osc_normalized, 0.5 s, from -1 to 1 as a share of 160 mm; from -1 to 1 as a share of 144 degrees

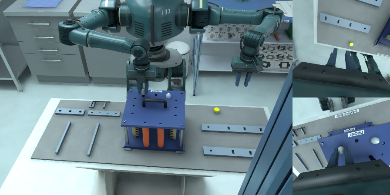R 412 -22 194, 0 0 -100, 0 100 0, 19. L 357 395 209, 0 0 -100, -1 -100 0, 26. Base. Camera 1233 100 901, -74 -10 -67, -10 99 -4

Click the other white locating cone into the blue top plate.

[0.000, 0.001, -0.025, 0.000, 0.000, 0.000, 1.00, 0.000, 0.000, 0.000, 0.000, 0.000, 0.000, 0.54, 0.000, 0.000, 0.000]
